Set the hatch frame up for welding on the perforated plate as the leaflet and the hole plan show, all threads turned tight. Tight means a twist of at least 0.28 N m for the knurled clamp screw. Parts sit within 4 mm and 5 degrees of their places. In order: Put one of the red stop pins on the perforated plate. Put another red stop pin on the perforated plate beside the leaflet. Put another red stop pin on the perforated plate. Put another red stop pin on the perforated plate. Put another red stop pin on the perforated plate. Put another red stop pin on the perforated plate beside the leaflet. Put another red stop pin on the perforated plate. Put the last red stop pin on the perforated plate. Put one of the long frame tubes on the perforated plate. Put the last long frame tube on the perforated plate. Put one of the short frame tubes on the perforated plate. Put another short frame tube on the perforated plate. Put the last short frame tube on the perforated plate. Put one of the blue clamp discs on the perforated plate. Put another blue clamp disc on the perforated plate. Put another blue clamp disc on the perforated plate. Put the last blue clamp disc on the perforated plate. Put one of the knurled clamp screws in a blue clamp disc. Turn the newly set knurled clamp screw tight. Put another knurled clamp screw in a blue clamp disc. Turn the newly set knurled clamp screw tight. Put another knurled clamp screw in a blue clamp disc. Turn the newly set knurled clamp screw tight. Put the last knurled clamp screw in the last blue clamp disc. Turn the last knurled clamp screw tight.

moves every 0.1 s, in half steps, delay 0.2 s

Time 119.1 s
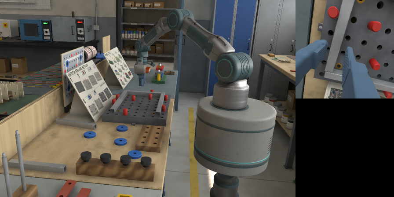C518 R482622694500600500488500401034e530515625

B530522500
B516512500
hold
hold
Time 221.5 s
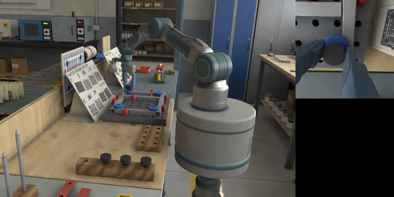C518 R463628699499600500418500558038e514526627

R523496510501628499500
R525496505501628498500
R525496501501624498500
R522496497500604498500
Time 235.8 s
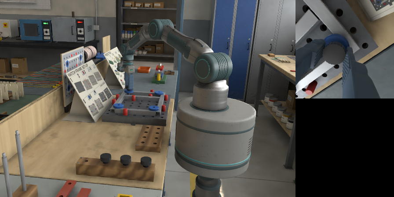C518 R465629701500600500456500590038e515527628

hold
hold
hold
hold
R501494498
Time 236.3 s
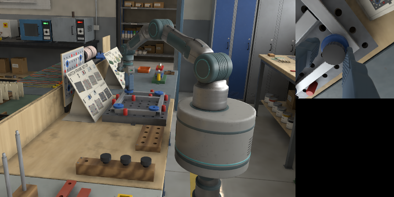C518 R465629701500600500458500591048e515527628

R500482500
R500460500
R502434492500498500500
R505408480500494500500
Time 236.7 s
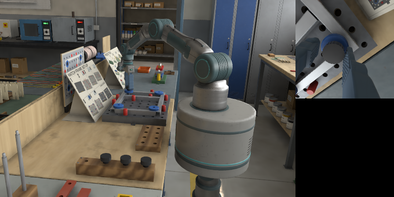C518 R465627702500600500458499591048e515527628

R509412453500484500503
R513434422500472500500
R519466390500460500500
R523484372498450499500
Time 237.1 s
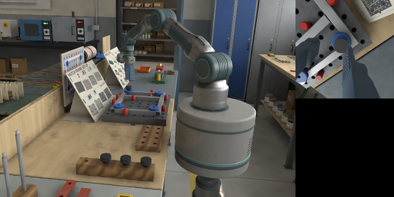C518 R466611694499600501449499586051e518510621

R526494362498444499500
R527498357498440499500
R525498356499436499500
R527496355499432498500
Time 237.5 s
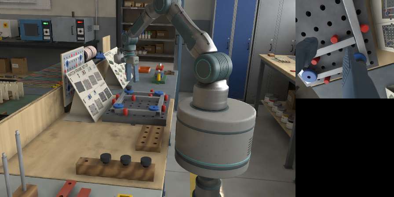C518 R471609668499600501421499562051e521491606

R528496357497428499500
R527498356497426499500
R525498356497424499500
R524498356498422498500
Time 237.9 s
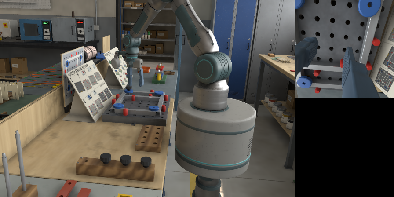C518 R475609643499600501403499524051e524481595

R524498357498418500500
R526498358498418500500
R527498358498416500500
R525498357498416499500
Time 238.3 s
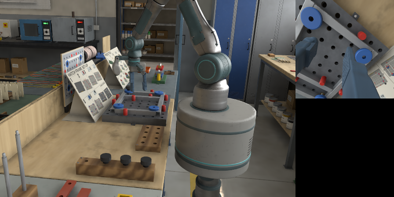C518 R481609611499600501407500463051e530470576

R525498357498416499500
R524498358498416499500
R525498357497414500500
R525498356497414499500
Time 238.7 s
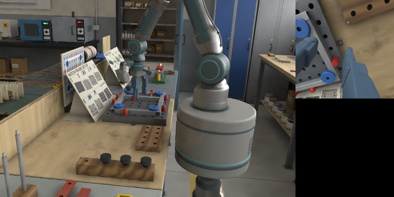C518 R486609583499600502443501418051e534465563

R525498356497416499500
R524498358497416499500
R523498358496418499500
R526498358496420498500
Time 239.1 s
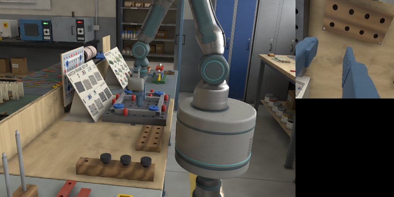C518 R490609555499600502498502400051e539463551

R526498356496422499500
R526498356496422499500
R525498357496424498500
R524498356497428498500
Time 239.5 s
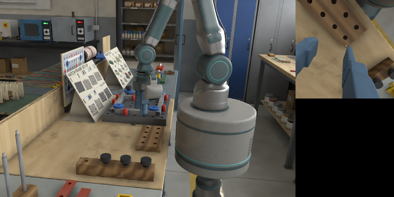C518 R496609526499600502550502414051e541463540

R523498356496432499500
R525498356496434499500
R526502362496440498500
R524508372496448498500
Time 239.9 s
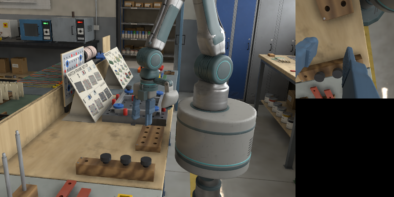C518 R500609498499600501585502447051e541464528

R519532397497454499500
R512564427497458499500
R508580456498468499500
R503570479498482498500
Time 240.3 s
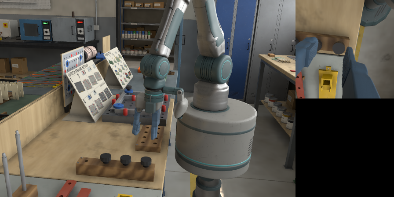C518 R504616478499600501598501478051e537470513

R501544494496492501500
R502520500
hold
R502498500500500500500
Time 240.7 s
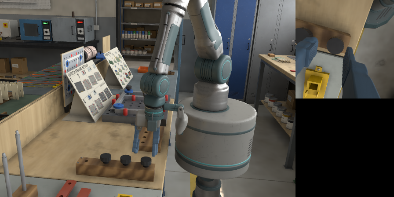C518 R505626475500600500599500487051e532476506

hold
hold
hold
hold
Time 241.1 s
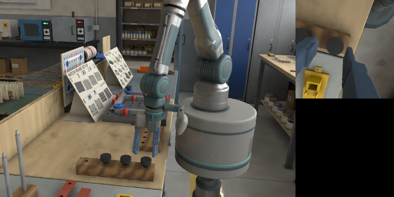C518 R504626475500600500599500487051e531476506

hold
R502498504
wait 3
R502518498
R502538498
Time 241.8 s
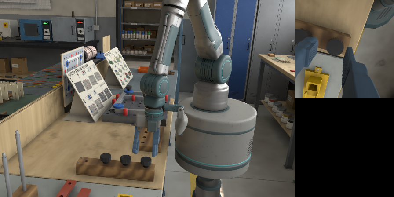C518 R504626475500600500599500487051e531476506

R500550498
R498540500500500500477
R501522504
R502506504
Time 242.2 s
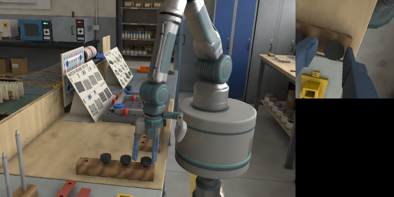C518 R504634475500600500599500487051e528480501

hold
R502494502
R502476500
R502450500
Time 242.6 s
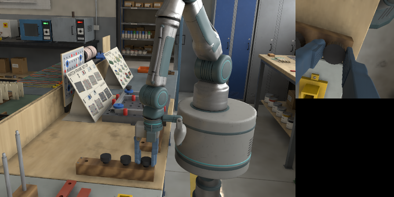C518 R504636475500600500599500487038e526482500

R502422502
R502404504
R498394514
R496396529500500500500
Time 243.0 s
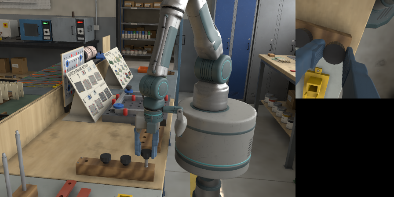C518 R504623475500600500599500487038e533474508

R489420556
R484448583
R476476614
R473490633
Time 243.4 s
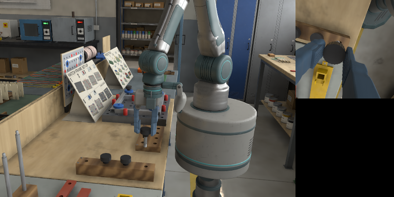C518 R502607485500600499599500487038e542465524

R472498645
R472500645
R472500645
R470498645
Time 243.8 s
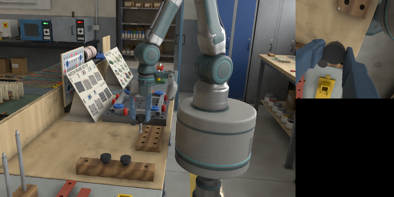C518 R497605508500600498599499487038e543463534

R470498647
R472500647
R472500647
R473500647
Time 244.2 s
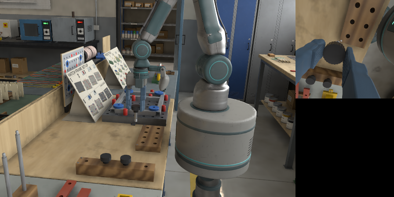C518 R490605537500600498599500487038e543462544

R470498647504500499500
R470498645
R472500645
R474500646
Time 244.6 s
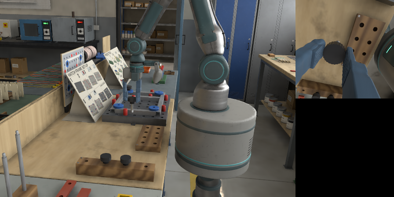C518 R484605569500600498599499487038e537464557

R483500647
R493500648
R513500646
R528498644
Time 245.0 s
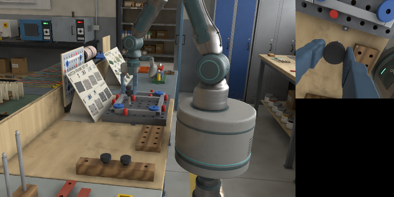C518 R480606598500600498599499487038e532467569

R546498639
R558500636
R565500633
R569500632
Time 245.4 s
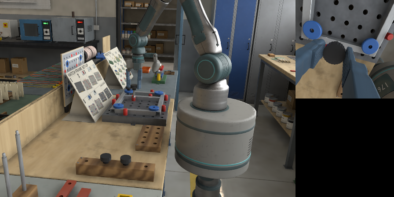C518 R488606626500600499599500487038e534471582

R569500630
R571500630
R569500630
R571500628
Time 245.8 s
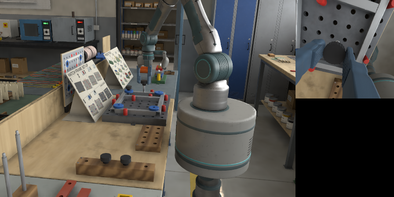C518 R501606652500600499599500487038e538475595

R571500628
R569502626502500498500
R561516611
R550532590
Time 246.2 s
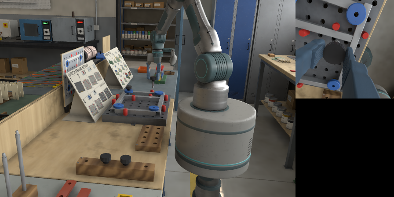C518 R513606674500600499599500487038e542480606

R531544555
R513546525504500499500
R502530504
hold
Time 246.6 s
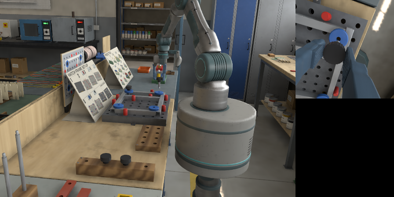C518 R522614690501600499599499487038e545490619

R502498498
hold
hold
hold
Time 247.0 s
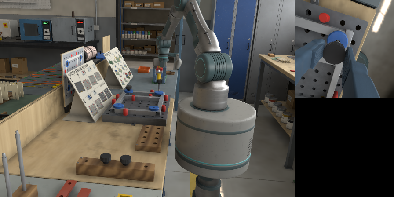C518 R522615690501600500599499487038e545491620

hold
R499496496
hold
R499496496
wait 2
R501504496
R501510496
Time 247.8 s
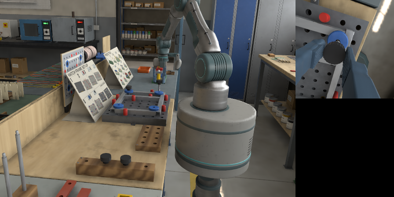C518 R521615690501600500599499487038e545491620

R501516496
R502514498
R502508498
hold
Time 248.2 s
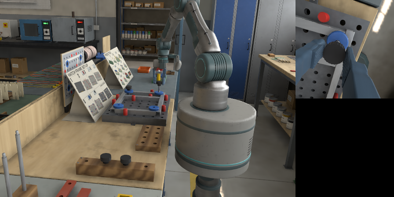C518 R521618690501600500599499487038e544492620

hold
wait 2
R499514496
R499532496
R501540496
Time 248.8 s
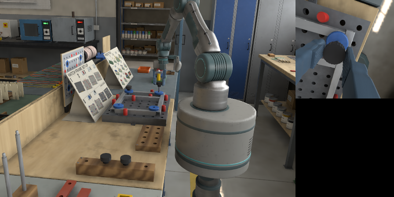C518 R521619690501600500599499487038e544493621

R501532496502504500500
R501516494502524500500
R498504488500552500500
R495500485500586500500
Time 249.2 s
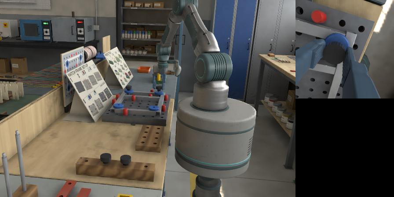C518 R521627690501600501598499481038e543496624

R490500482500612500500
R487500482500626500500
R483500485498630501500
R482500490499630502500
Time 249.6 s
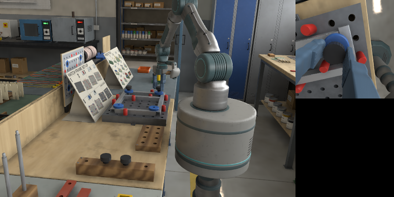C518 R519627687502600500563499422038e542496623

R480500495499630502500
R480500499500628502500
R482500504500628502500
R484500510500630502500
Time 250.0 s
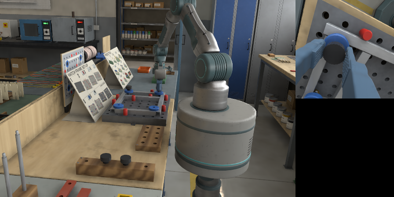C518 R515627686501600499480499402038e540496623

R486500513501630502500
R491500514501630502500
R494500516502630501500
R500500518502630501500
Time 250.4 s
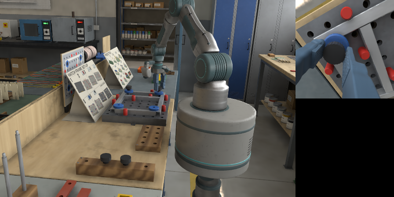C518 R512627688500600499417499445038e539498624

R504500517502630501500
R510500516502630500500
R513500516502630500500
R516500512502630499500
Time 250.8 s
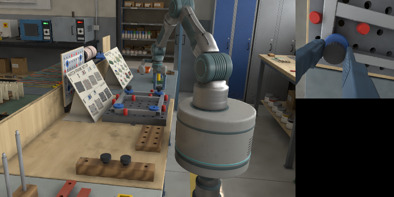C518 R512627693498600500409499541038e539500626

R520500510502628499500
R522500505501628498500
R524500501501630498500
R524500496501630498500
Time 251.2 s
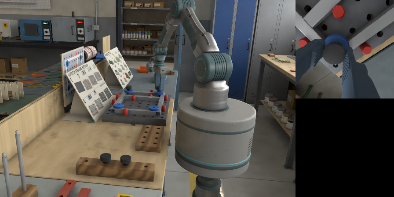C518 R515627695498600501474498596038e541500626

R524500493500626498500
R519500491500604498500
R513500490499578498500
R509500492499544498500
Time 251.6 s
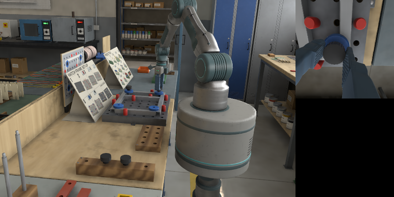C518 R519627695499600502554499584038e543499626

hold
hold
R503500497
hold
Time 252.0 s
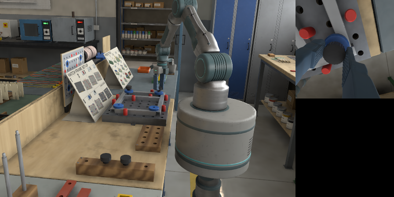C518 R520627694500600502569499572038e543499626

R503500497500500500510
R503500497500500500508
hold
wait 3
R500496500500486500500
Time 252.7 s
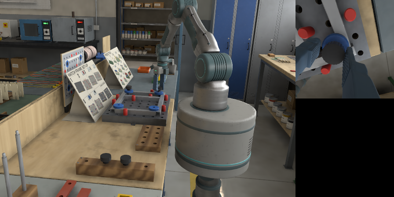C518 R520627694500600502569499572047e543499626

R497498506497462500500
R491498508497430500500
R483498508498400501500
R476496502501380502500
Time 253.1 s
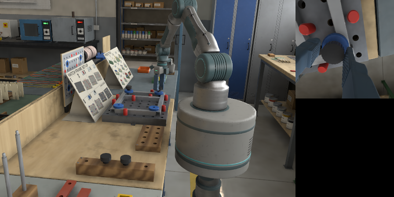C518 R520628695500600500549500587047e542501627

R476496498500374500500
R477496492500372500500
R479498490500372500500
R483498483501372503500
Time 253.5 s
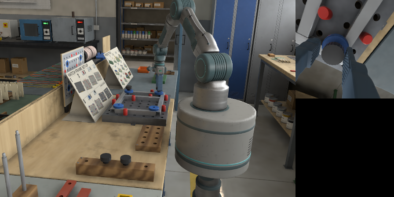C518 R515627696500600500467500594047e540502627

R485496479501372503500
R490496476500372500500
R493496474500372500500
R499498473500372500500
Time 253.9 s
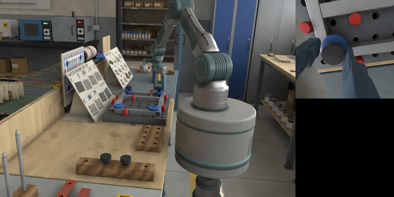C518 R511627692500600500406500534047e538500625

R505496473500372500500
R513498475500372500500
R516496478500372500500
R520496482500372500500
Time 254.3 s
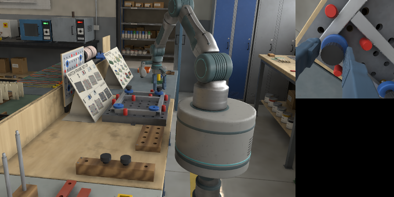C518 R512628688500600501415500448047e538497623

R521496484499372499500
R523498492499372498500
R525498497500372500500
R527498502500372500500
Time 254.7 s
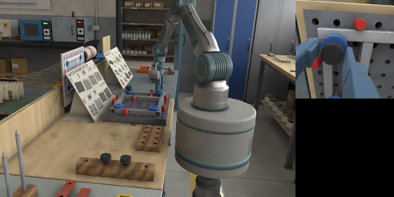C518 R516627685500600500486500401047e540495622

R524496506500372500500
R520496511500372500500
R517496515500372500500
R512496517501384499500
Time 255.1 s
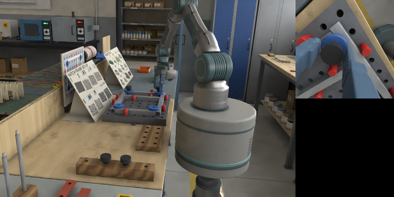C518 R520628686499600500560500420047e542495623

R505498514502408499500
R499498507502442499481
R499498502500474500500
hold
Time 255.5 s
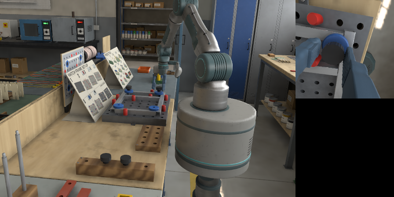C518 R521627690500600500598500481047e544497624

R502498498500500500500
hold
hold
hold
